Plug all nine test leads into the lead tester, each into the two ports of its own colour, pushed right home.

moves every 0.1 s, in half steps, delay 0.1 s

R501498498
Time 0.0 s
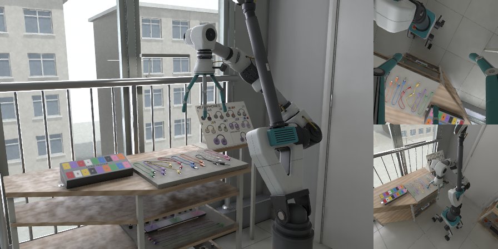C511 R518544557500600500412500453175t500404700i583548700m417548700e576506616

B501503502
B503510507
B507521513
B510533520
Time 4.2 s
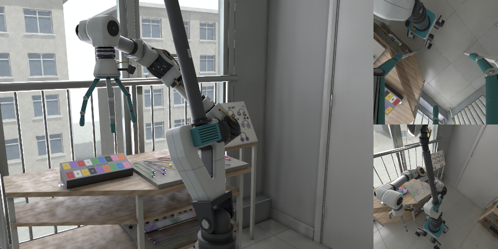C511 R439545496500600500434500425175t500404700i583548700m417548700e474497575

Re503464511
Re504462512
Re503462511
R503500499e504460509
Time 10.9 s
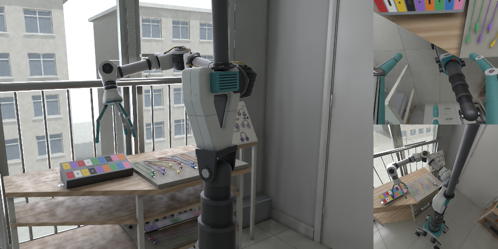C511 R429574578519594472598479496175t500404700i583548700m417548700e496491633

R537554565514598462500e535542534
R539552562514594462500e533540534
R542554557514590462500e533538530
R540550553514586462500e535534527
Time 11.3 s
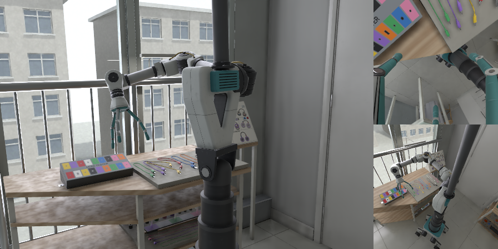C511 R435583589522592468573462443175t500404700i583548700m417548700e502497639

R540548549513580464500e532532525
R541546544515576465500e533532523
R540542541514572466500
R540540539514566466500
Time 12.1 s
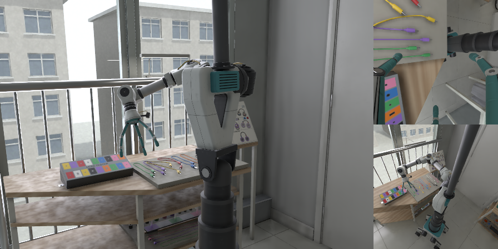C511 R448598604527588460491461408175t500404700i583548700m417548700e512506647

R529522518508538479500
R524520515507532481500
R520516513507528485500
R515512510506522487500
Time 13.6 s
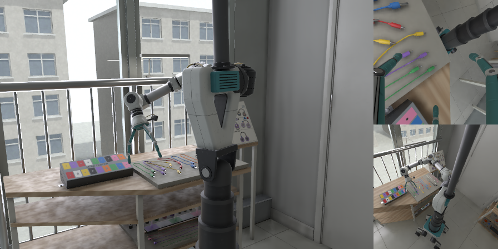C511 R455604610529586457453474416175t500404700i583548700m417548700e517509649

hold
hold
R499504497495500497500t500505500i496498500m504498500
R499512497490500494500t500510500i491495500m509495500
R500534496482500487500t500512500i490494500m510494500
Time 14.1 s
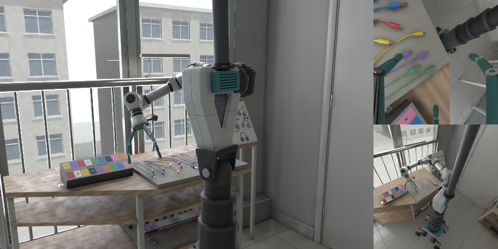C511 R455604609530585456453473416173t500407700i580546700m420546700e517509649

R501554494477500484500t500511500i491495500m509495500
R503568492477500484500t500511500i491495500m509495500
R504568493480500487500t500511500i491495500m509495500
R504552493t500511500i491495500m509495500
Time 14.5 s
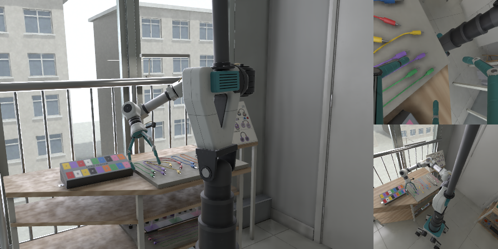C511 R456614608538575446450467420138t500425700i566538700m434538700e510522646

R504534493493500496500t500511500i491494500m509494500
Rt500511500i490494500m510494500
Rt500511500i490494500m510494500
Rt500511500i490495500m510495500
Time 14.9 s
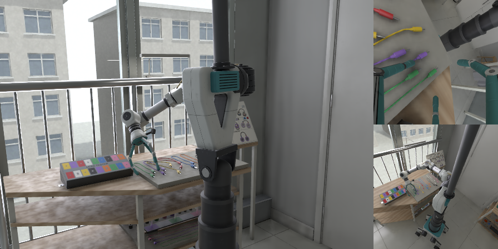C511 R456618607539572443450465421112t500438700i555531700m445531700e509526645

Rt500511500i490495500m510495500
Rt500511500i490494500m510494500
Rt500512500i490494500m510494500
Rt500512500i490494500m510494500
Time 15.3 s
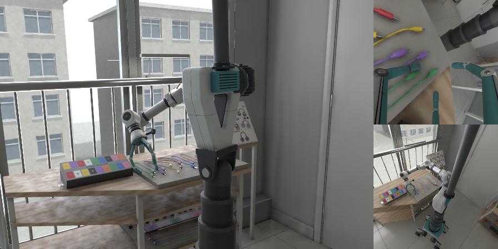C511 R456618607539572443450465421083t500453700i542524700m458524700e509526645

Rt500512500i490494500m510494500
Rt500512500i489494500m511494500
Rt500513500i489494500m511494500
Rt500513500i489494500m511494500
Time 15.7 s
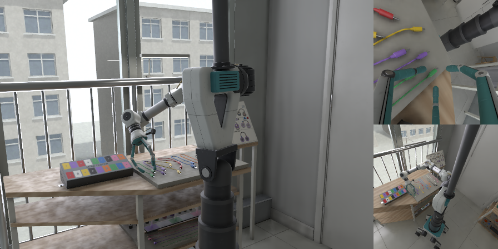C511 R456618607539573443450465421052t500470700i529517700m471517700e509526645

Rt500506500i490494500m510494500
Rt500504500i495497500m505497500
Rt500503499i498498499m502498499
Rt500507498i493496498m507496498
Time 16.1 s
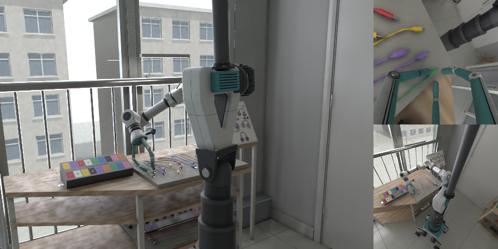C511 R456618607539573443450465421029t500480700i518511700m482511700e509526645

Rt500500499i499499500m501499500
R502500497500502500500t500500501i499499501m501499501
R503502495498508499500t500501501i498499500m502499500
R506508494495514497500t500504499i495498498m505498498
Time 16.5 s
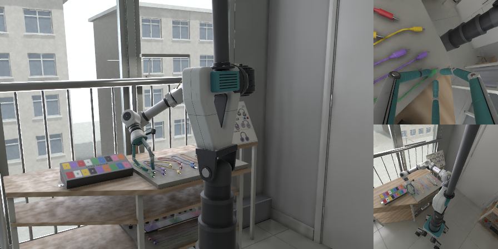C511 R456618607539572443449465421023t500482699i516509700m484509700e509526645

R510512492492524495500t500500501i499500500m501500500
R512518491490526494500t500498501i502501501m498501501
R511520490493522496500
R511524490495514497500
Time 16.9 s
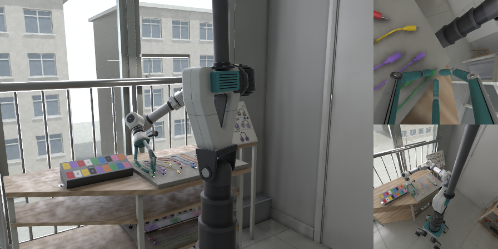C511 R458621606533568435438464431021t500483700i514508699m486508699e514530647

R504520490
R503518492
hold
hold
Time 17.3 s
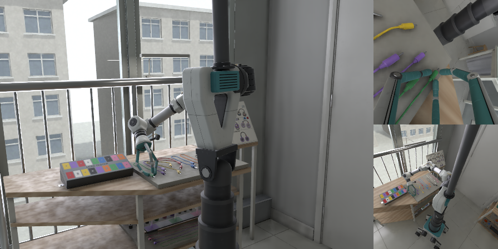C511 R458624605531567433436463433021t500482700i515508699m485508699e515532647

hold
Rt500504500i497498500m503498500
Rt500506500i496498500m504498500
Rt500506500i496498500m504498500
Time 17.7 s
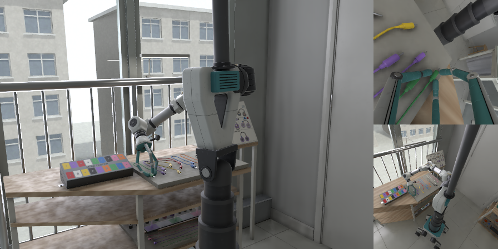C511 R458624605531567433436463433017t500485700i513508700m487508700e515532647

Rt500502499m502499499
Rt500504498i496497498m505496498
Rt500503498i496498498
Rt500504499i496498498m506496498
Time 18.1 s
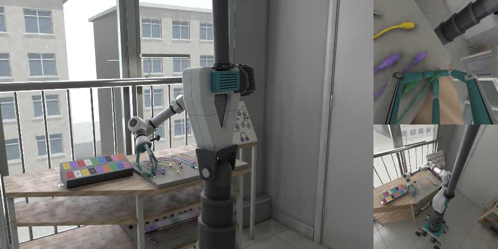C511 R458624605531567433436463433010t500489699i508504698m489507699e515533647

hold
Ri499499500m505495498
hold
hold
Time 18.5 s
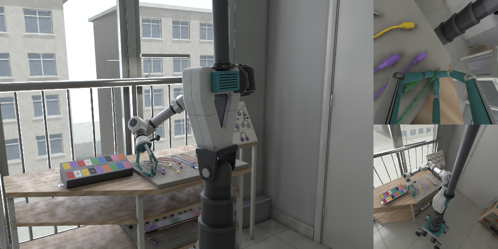C511 R458624605531567433436463433008t500489699i506504697m490508699e515533647

R499496497500496500500
R498492496500490500500
R493490496502478501500
R490488494502468501500
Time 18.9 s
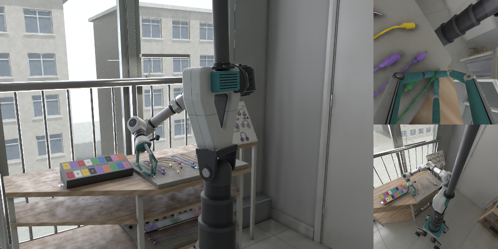C511 R458624605533567434438463431008t500489699i506503698m490507699e514533646

R488488493502460501500t500504499m504494498
R485490493501454498500
R485492493501452498500
R484492492501450498500
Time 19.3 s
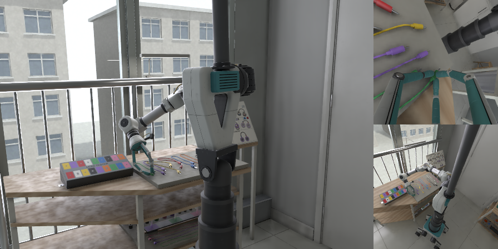C511 R457623605549568445458463417008t500489699i506503698m489507699e501532639

R485492490500450500500
R486492492502450501500
R486494492502450501500
R485494490502450501500
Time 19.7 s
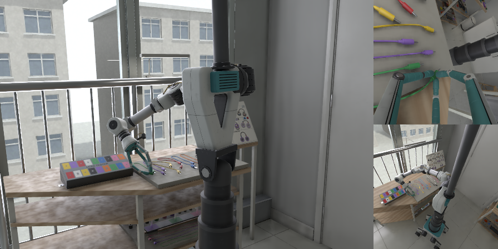C511 R455622605561568458479463409008t500489699i506503698m489507699e493532633

R486494489500450500500
R487494490500450500500
R487496490502450501500
R487496490502450501500
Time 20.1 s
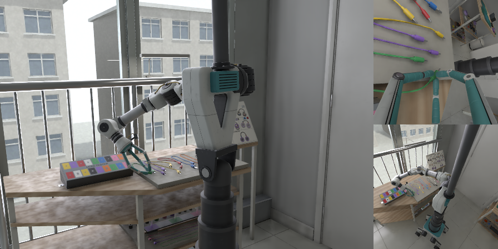C511 R454621605570568477505463407008t500489699i506503698m489507699e484531624

R487496490502452501500
R490498489500452500500
R490498489500452500500
R492498490500450500500
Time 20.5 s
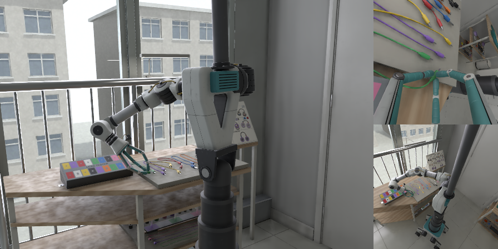C511 R452621605573568497531463412008t500489699i506503698m489507699e478529617

R492498490502450501500
R495500490502450501500
R496502488502450501500
R497502489500452500500
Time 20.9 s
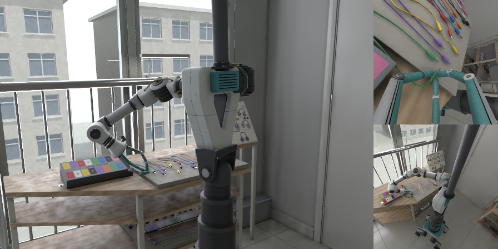C511 R451622605571568518554464424008t500488699i506503698m489507699e474526612

R497502489500454500500
R498504492500460500500
R497504493500468500500
R499504494500480500500
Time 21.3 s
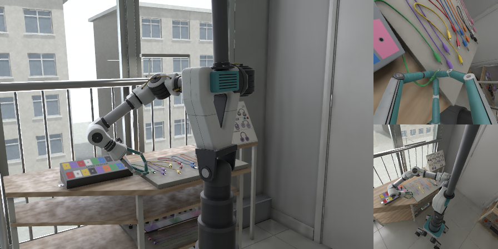C511 R449622605563568536573464442008t500489699i506503698m489507699e471521608

R500502496500490500500
hold
hold
hold
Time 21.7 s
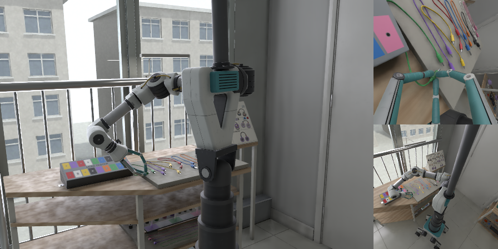C511 R449623605562568539575464445008t500489699i506503698m489507699e471521608

R499506497t500508497i495497498m508491496
R499514497t500511496i492495496m512489494
R499516497m513489494
R499512497501500498500t500508498i496498499m510492496
R500510496503498495500t500502499i499500500m503497499
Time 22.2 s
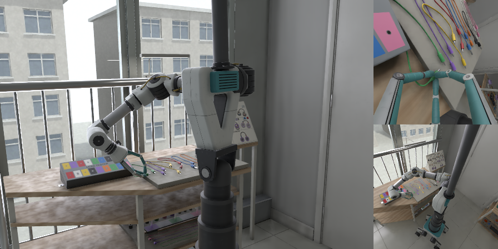C511 R449625605562568539575463445005t500490699i504502696m490506699e470522607

R499510494506498490500t500499500i500500501m499500500e491540476
R497514493510500487500t500498500i501500500m498500500e489552465
R497514493512500484500t500497500i501501500m497500500e489562458
R497514493511500483500m497499500e487562452
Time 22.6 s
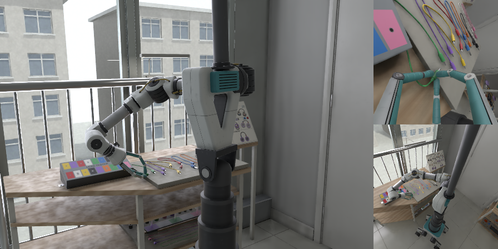C511 R449625605565564541574462444010t500488699i507504697m489509699e469527604

R499512494511500483500e488558450
R498508496507500488500i496497499m500499500
hold
R501502498i493496499m501500500
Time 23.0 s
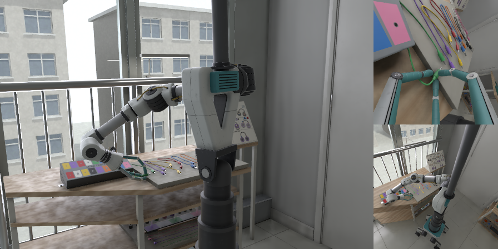C511 R449627604570556544570458442015t500486699i511507698m487508699e467536596

Ri492495498
Ri491494498
Rt500503500i502501501m503498500
Ri503502501
Rt500503501m503498501
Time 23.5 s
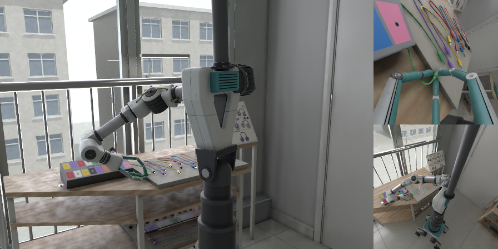C511 R448627604571555545569458441014t500487699i511507698m488507699e467536595

Rt500503501m503498501
Rt500504500i501500500m504498500
Rt500502499m505497499
Rt500504498i496497499m506497497
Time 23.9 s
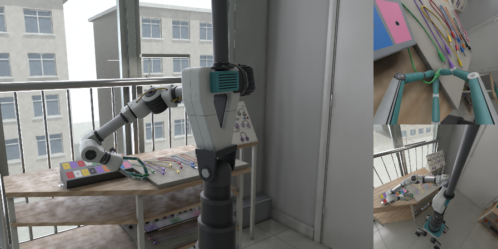C511 R449627604571555545569458442012t500490700i515509699m491505700e467536595

Rt500508497i490494497m511494495
Rt500509497m511493495
Ri490494497
Ri489494497
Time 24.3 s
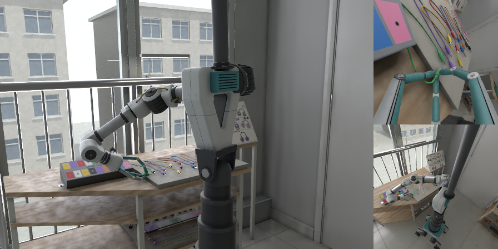C511 R449627604571555545569458441009t500492699i515508699m493504699e467536596

hold
hold
R501486498501500503500t500510496i487492495m513492494
R499472497501500506500t500511496i486492495m514492494
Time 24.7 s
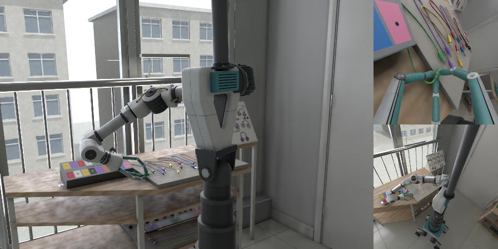C511 R449627604571555545569458441009t500492699i514508699m493504699e467536596

R497454501500504514500i485492495m514491494
R496440500500508523500
R492432502498510534500t500508497i488493495m511493495
R492430502496512540500t500509497i487492495m512493495
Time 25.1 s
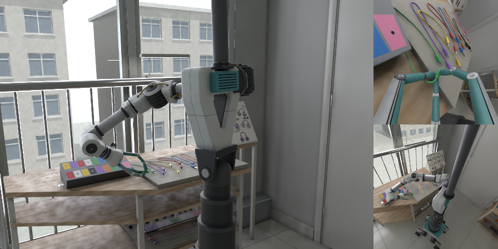C511 R448622604568559544571463440008t500493698i514508699m494504699e468529601

R488432500496514545500
R487436499498514546500
R484438499498514546500i488493496
R482442498498514546500
